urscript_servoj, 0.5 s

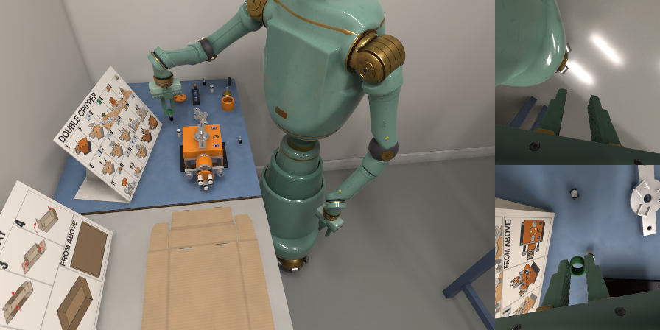R joints 31 42 -24 104 102 -139 5, 438 -327 914, 1 0 -100, -97 24 -1, 20. L joints -13 19 -35 51 18 -31 36, 74 282 483, 0 0 -100, 2 100 0, 30. Torso joints 375. Base. Camera 823 641 1638, -45 -54 -71, -79 61 3
servoj([0.5351, 0.7261, -0.4105, 1.8206, 1.7823, -2.4207, 0.0925]) # right
rq_move(210) # right
servoj([-0.2224, 0.3304, -0.6034, 0.8970, 0.3142, -0.5327, 0.6333]) # left
rq_move(187) # left
set_torso([0.375])
set_base([0.000, 0.000, 0.0000])

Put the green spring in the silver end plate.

servoj([0.8820, 0.6265, -0.8491, 1.9295, 2.0108, -2.4891, 0.6208]) # right
rq_move(254) # right
servoj([-0.2254, 0.3323, -0.6017, 0.9039, 0.3136, -0.5366, 0.6355]) # left
set_base([0.000, 0.000, 0.0004])
